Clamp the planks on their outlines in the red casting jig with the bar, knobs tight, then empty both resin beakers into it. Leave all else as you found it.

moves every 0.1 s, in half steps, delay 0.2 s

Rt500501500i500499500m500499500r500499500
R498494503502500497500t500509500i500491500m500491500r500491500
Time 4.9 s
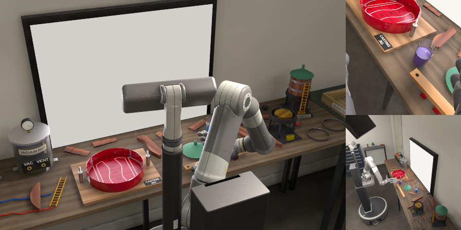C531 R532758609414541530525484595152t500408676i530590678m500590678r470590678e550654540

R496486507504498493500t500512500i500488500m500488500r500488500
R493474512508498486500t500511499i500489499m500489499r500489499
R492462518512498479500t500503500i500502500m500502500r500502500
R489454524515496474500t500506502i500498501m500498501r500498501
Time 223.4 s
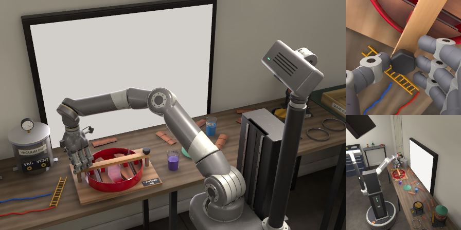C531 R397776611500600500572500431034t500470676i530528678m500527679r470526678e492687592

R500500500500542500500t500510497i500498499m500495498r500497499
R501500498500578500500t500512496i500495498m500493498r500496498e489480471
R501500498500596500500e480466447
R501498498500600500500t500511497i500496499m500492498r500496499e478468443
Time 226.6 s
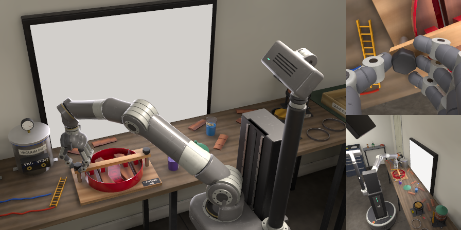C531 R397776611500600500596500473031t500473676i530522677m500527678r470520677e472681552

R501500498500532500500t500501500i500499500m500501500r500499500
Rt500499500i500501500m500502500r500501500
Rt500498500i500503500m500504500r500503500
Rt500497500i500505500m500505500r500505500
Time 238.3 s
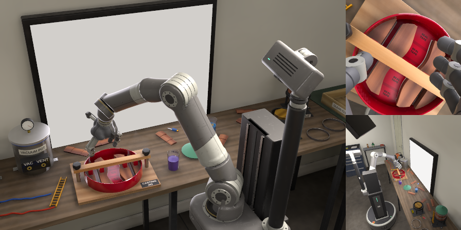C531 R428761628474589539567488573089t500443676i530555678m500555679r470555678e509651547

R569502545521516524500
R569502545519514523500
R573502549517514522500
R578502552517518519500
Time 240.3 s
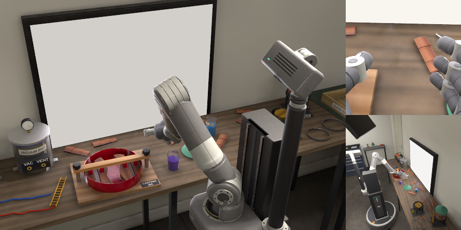C531 R486766667470550582594500534090t500443676i530555678m500556679r470555678e501656549

B473500501
B463500501
B454500501
B447500501
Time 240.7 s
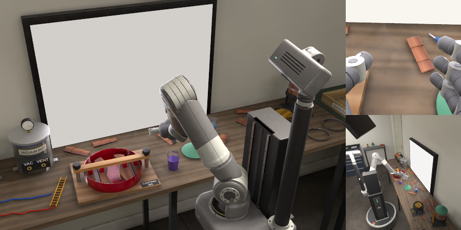C531 R497766673470550582594500534090t500443676i530555678m500556679r470555678e510656553

B441500501
B437500501
B434500502
B434500502
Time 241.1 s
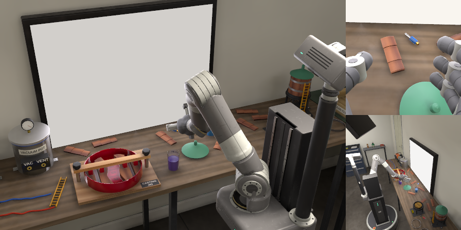C531 R522766683470550581594500535090t500443676i530555678m500556679r470555678e534656563

B436500502
B441500501
B446500501
B453500501
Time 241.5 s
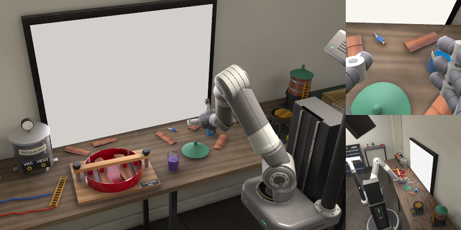C531 R543766692469550581594500535090t500443676i530555678m500556679r470555678e559656574

B461500501
B471500501
B482500500
hold
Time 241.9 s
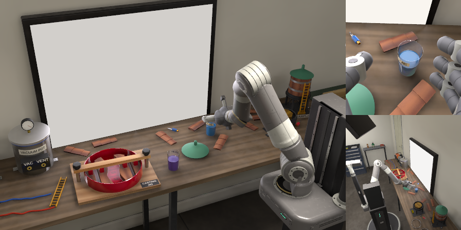C531 R559766699469550581593500536090t500443676i530555678m500556679r470555678e576655581

hold
hold
hold
hold
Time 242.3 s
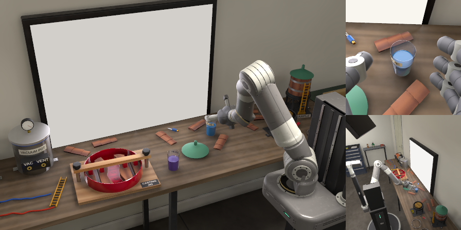C531 R561766700469550581593500536090t500443676i530555678m500556679r470555678e577656581

hold
R498508503t500504500i500496500m500496500r500496500
R498520508502500501500t500505500i500495500r500495500
R495534513503500502500m500496500
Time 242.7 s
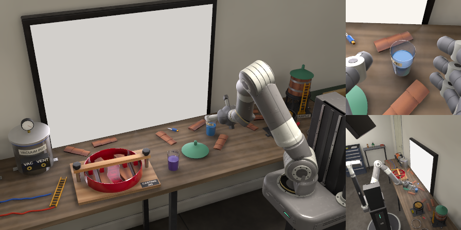C531 R561767700469550581593500536089t500443676i530555678m500555679r470555678e576656582

R492544518506500501500t500505500i500496500m500495500r500496500
R492552521506500501500t500502500i500499500m500499500r500499500
R491558523505500503500t500505500i500497500m500497500r500497500e439564541
R492556526505500503500t500501500i500499500m500499500r500499500
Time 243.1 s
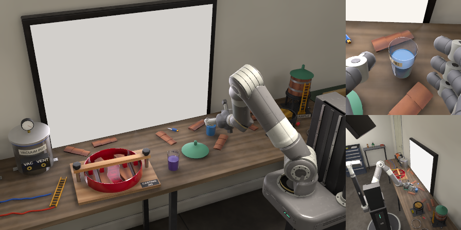C531 R559778705469546583594500535079t500448676i530550678m500550679r470550678e566665589

R490552525505500503500t500505500i500497500m500497500r500497500
R491542523t500499500i500499500m500499500r500499500
R493532524502500501500
R491524523t500499500r500501500
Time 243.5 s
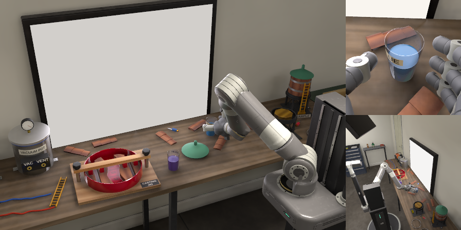C531 R557788710468543584594500535074t500451676i530548678m500549679r470548678e556678598

R493518519t500499500
R495510513
R497506510
hold
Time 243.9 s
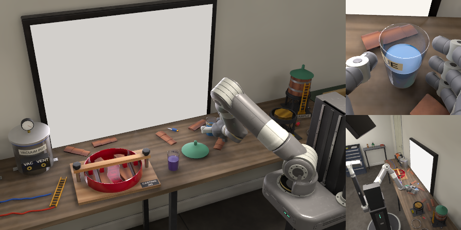C531 R556792714468543585594500535076t500450676i530548678m500549679r470548678e554683602

hold
Rt500504500i500496500m500496500r500496500
Rt500512500i500488500m500488500r500488500
Ri500488500r500488500
Rt500512500i500488500m500488500r500488500
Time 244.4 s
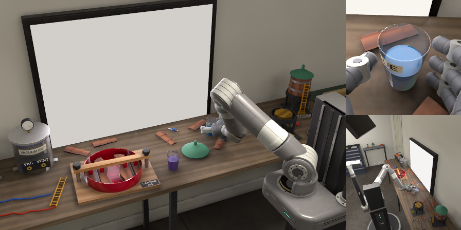C531 R555792715468543584593500535073t500451676i530547678m500547679r470547678e554683602

Rt500501500i500499500m500499500r500499500
Rt500505499i500497499m500497499r500497499
Rt500507498i500497499m500496499r500497499
Rt500512498i500493499m500493499r500493499
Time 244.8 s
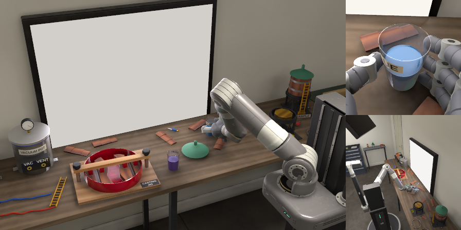C531 R555792715468543584593500535052t500461676i530536678m500536678r470536678e554683602

Rt500510498m500493499
hold
Rt500509498m500492498r500495499
hold
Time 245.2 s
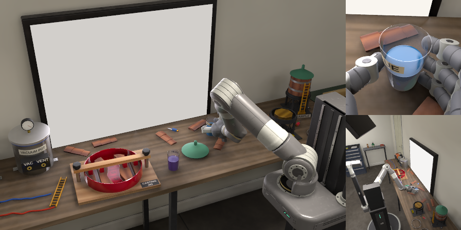C531 R555792715468543584593500535048t500463676i530533678m500535678r470534678e554683602

hold
R500492500
R500484500
R500470500502500501500e506482482
R498458499
R490446494501498498500
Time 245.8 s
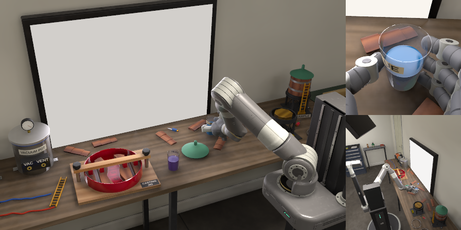C531 R555789715468542585594500535048t500463676i530533678m500535678r470534678e555681600

R478436490501496498500
R463436481500492500500
R445440471500486500500
R430450464500482500500e527460458
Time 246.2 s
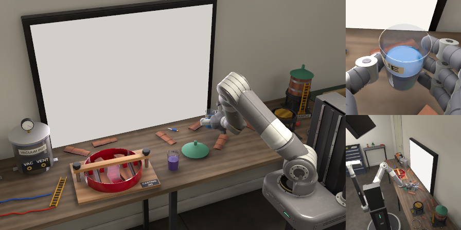C531 R549774711464542583592500540048t500463676i530533678m500535678r470534678e561670593

R422458459500480500500e520470461
R414472457500480500500e515478470
R410482455500478500500e509486477
R409492454500476500500e503494483
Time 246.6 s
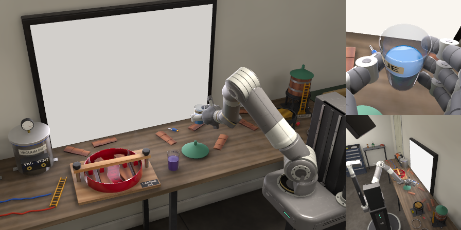C531 R533767704454542578586499551048t500463676i530533678m500535678r470534678e566663585

R407498453500476500500e498500487
R407498453499476502500e494502490
R409498454499476502500
R408500451500476500500
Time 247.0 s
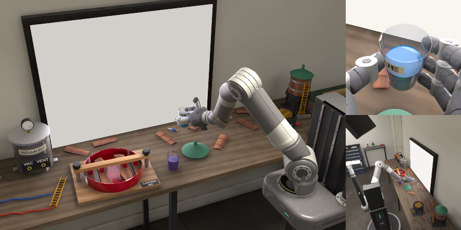C531 R513766693441543568575500566048t500463676i530533678m500535678r470534678e566663581

R407500453500478500500
R407500453500478500500e487510495
R409500454500476500500e486512496
R409498454500476500500e486512501
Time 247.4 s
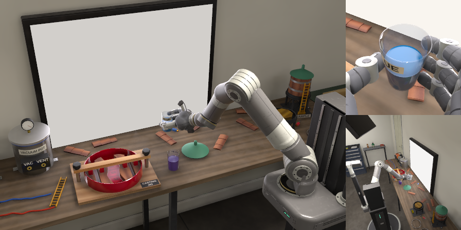C531 R489766681429543556561499579048t500463676i530533678m500535678r470534678e564664580

R409498454500476500500e486514504
R407500453500476500500e484516507
R409498454499478502500e482518508
R409498454499476502500e481520510
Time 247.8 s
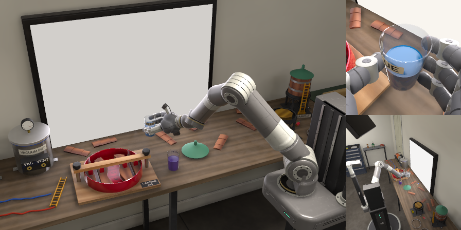C531 R468766671420543542546499589048t500463676i530533678m500535678r470534678e560668580

R407502453500476500500e480524511
R409504454500478500500e476528514
R410508455500478500500e473532514
R416512458500478500500e472536516
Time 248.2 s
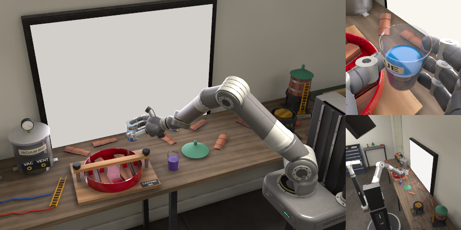C531 R450767662415543529532500595048t500463676i530533678m500535678r470534678e555673582

R424512463499480502500e475536515
R444508472501486503500
R464506482502490501500
R483502490
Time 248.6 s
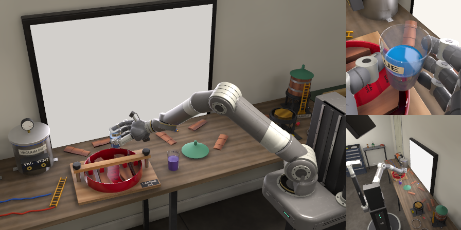C531 R433770654411543517519500598048t500463676i530533678m500535678r470534678e550680585

hold
hold
hold
R502500501504498500500
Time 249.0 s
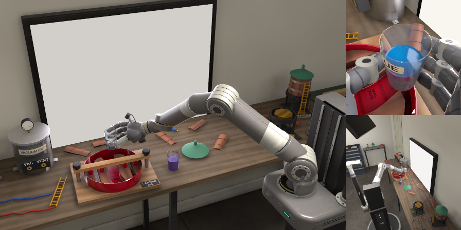C531 R431770652411543515516499599048t500463676i530533678m500535678r470534678e549682586

R501498503512496500500
R501498503520494498500
R500500504526492494500
R500500507531490495500
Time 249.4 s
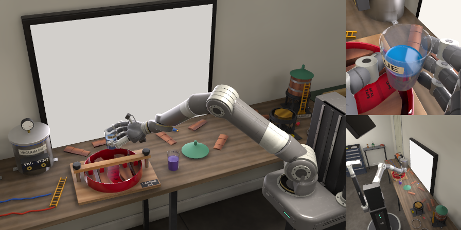C531 R431770653411542516513488598048t500463676i530533678m500535678r470534678e548682584

R500500507534490494500
R500502507535490495500
R499500506535490495500e482518471
R499502509535490495500
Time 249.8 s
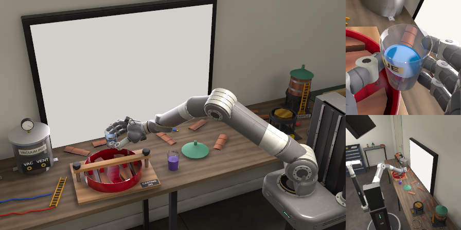C531 R431770654411541520505466594048t500463676i530533678m500535678r470534678e546684580

R498502508535490495500
R499504506534490494500
R497504505533490496500
R498502503530492496500
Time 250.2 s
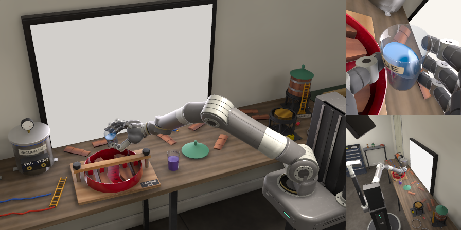C531 R430771656411540523495442582048t500463676i530533678m500535678r470534678e542689575

R500504504525492496500
R499502502523492497500i500496499m500494499e487520479
R499502502523494497500
R498502499523494497500
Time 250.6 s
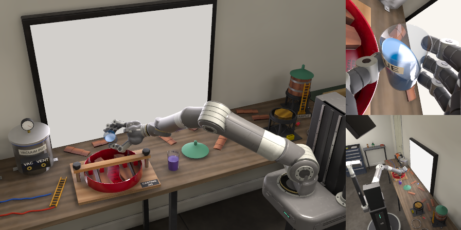C531 R430772657411537525488426566048t500463676i530533678m500535678r470534678e539693571

R499502502520496498500
R499500502520496498500
R498498499521494496500
R498496499521494496500
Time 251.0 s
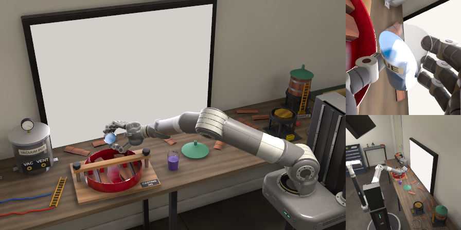C531 R429772657411536527484418554049t500463676i530533678m500535678r470534678e537696567

R498492499520494498500
R498492499520494498500
R498494499520494498500
R497496498520494498500
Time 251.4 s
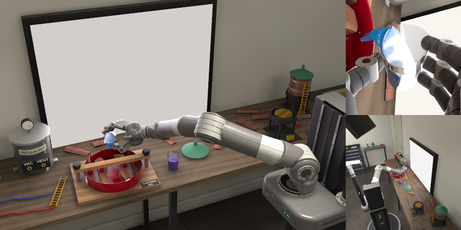C531 R429771657410534528479411540049t500463676i530533678m500535678r470534678e536699564

R498494499520494498500
R499494497521494496500e494518483
R499496497521494496500
R497498494520494498500
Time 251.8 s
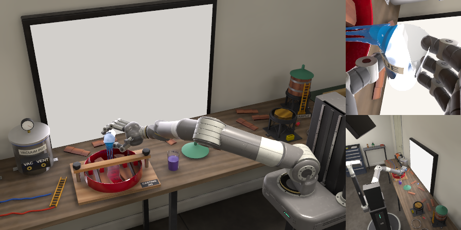C531 R429770657410532529475406525049t500463676i530533678m500535678r470534678e535702561

R499496497520494498500
R499498497520494498500
R498496496523494497500
R499498495523494497500
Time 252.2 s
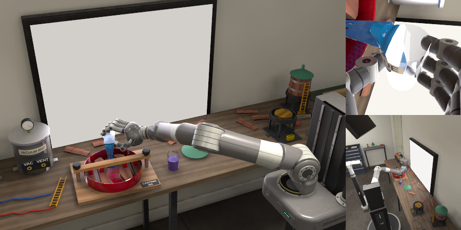C531 R428769656409529529472404509049t500463676i530533678m500535678r470534678e534706558

R499498495523492497500e492528482
R499498495524492495500
R497498494525492496500
R498496492527492497500
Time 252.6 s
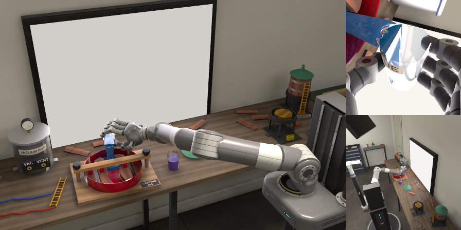C531 R428769655408527529469406490049t500463676i530533678m500535678r470534678e532711554

R498496492528492495500
R497494489531492495500
R499492490533490496500
R498492487533490496500
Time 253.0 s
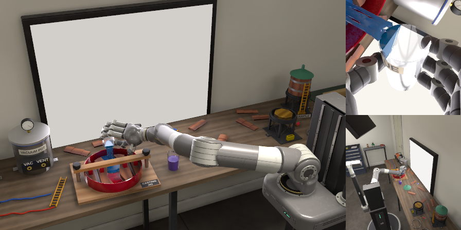C531 R427768653407524529467411468049t500463676i530533678m500535678r470534678e531716550

R498492487533490496500e497534482
R499492490533490496500e498538480
R499494490530490496500
R500496493523494497500
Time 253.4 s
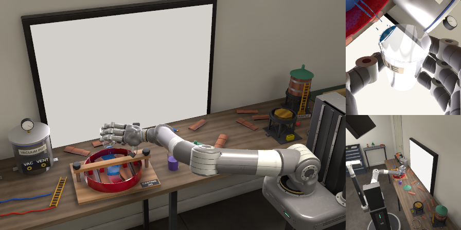C531 R426766650406521527467426441049t500463676i530533678m500535678r470534678e531724545

R500498496515496497500
hold
hold
hold
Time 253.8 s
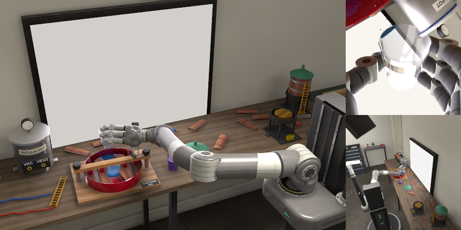C531 R426765649405520526468432434049t500463676i530533678m500535678r470534678e531727544

hold
hold
hold
hold
